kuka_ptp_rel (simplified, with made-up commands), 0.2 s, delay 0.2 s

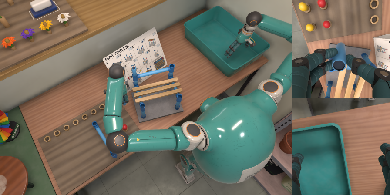R joints 90 96 -54 116 112 -101 -45, 375 -342 1098, 0 0 -100, 0 100 0, 126, tips 0 -75 146, 12 74 147, -12 74 147. L joints 99 99 -68 104 -71 101 24, 405 408 1105, 0 0 -100, 99 -11 0, 11, tips 0 14 144, 12 -14 145, -12 -15 146. Torso joints 465. Base. Camera -145 527 2093, 44 -20 -88, -47 -88 -3

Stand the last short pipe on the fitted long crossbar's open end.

R: PTP_REL {A1 0.39, A2 0.20, A3 0.28, A4 0.02, A5 0.19, A6 -0.25, A7 0.05}
L: PTP_REL {A1 4.14, A2 -5.48, A3 0.10, A4 1.32, A5 1.44, A6 1.34, A7 7.28}
L: GRIP(0.0)
SET_torso({t1 -1.6})
